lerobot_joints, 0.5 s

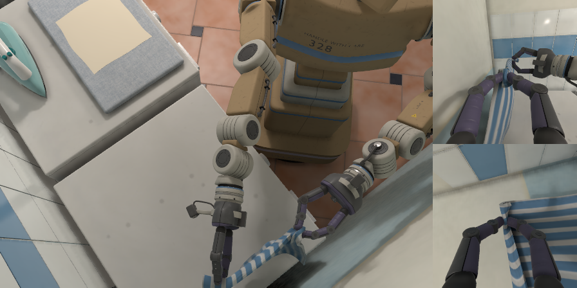R joints 124 -9 128 28 17 -4 64, 812 -275 1177, 100 2 0, -1 26 -97, 1, tips 0 -8 145, 0 9 145. L joints 122 -11 -115 36 0 -2 -142, 695 -120 1180, 75 -66 10, -66 -75 0, 1, tips 0 10 146, 0 -7 148. Torso joints 298. Camera 770 -275 1993, -27 -5 -96, -14 99 -2
{"right_j1.pos": 124.4, "right_j2.pos": -9.4, "right_j3.pos": 128.4, "right_j4.pos": 28.0, "right_j5.pos": 16.7, "right_j6.pos": -3.9, "right_j7.pos": 64.4, "right_grip.pos": 1, "right_thumb_x.pos": 0.0, "right_thumb_y.pos": -7.9, "right_thumb_z.pos": 144.9, "right_index_x.pos": 0.0, "right_index_y.pos": 9.4, "right_index_z.pos": 144.5, "left_j1.pos": 122.2, "left_j2.pos": -10.9, "left_j3.pos": -114.6, "left_j4.pos": 35.7, "left_j5.pos": 0.0, "left_j6.pos": -1.6, "left_j7.pos": -142.5, "left_grip.pos": 1, "left_thumb_x.pos": 0.0, "left_thumb_y.pos": 10.5, "left_thumb_z.pos": 146.0, "left_index_x.pos": 0.0, "left_index_y.pos": -6.9, "left_index_z.pos": 147.7, "t1.pos": 298.2}

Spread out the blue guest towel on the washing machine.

{"right_j1.pos": 124.3, "right_j2.pos": -9.3, "right_j3.pos": 128.2, "right_j4.pos": 27.8, "right_j5.pos": 16.7, "right_j6.pos": -3.5, "right_j7.pos": 64.3, "right_grip.pos": 0, "right_thumb_x.pos": 0.0, "right_thumb_y.pos": 15.3, "right_thumb_z.pos": 131.5, "right_index_x.pos": 0.0, "right_index_y.pos": -22.9, "right_index_z.pos": 124.9, "left_j1.pos": 122.3, "left_j2.pos": -10.6, "left_j3.pos": -114.6, "left_j4.pos": 36.2, "left_j5.pos": -0.1, "left_j6.pos": -1.6, "left_j7.pos": -142.4, "left_grip.pos": 0, "left_thumb_x.pos": 0.0, "left_thumb_y.pos": -16.2, "left_thumb_z.pos": 131.0, "left_index_x.pos": 0.0, "left_index_y.pos": 32.2, "left_index_z.pos": 119.7, "t1.pos": 298.2}
